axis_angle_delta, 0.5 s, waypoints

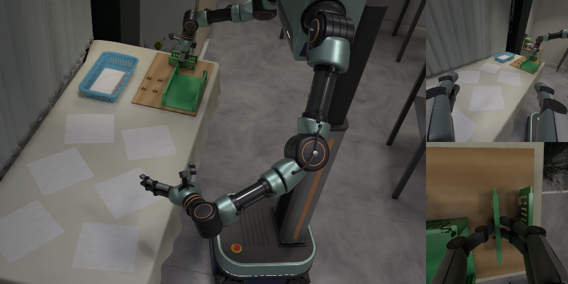R 393 -531 795, 10 -16 -98, -29 -95 13, 5, tips 0 -12 145, 12 12 146, -12 10 147. L 490 381 1027, 38 -89 -23, -92 -40 1, 126, tips 0 75 145, 12 -74 147, -12 -74 147. Base. Camera 559 1332 2064, -14 -72 -68, -99 9 11

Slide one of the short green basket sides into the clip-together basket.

right position: 0.0 0.0 0.5; gripper: 0.0; thumb: 0.0 0.3 0.1; index: 0.0 -0.4 0.0; middle: 0.0 -0.4 0.0
left position: 0.0 0.0 0.0
base: 0.0 0.0 0.0
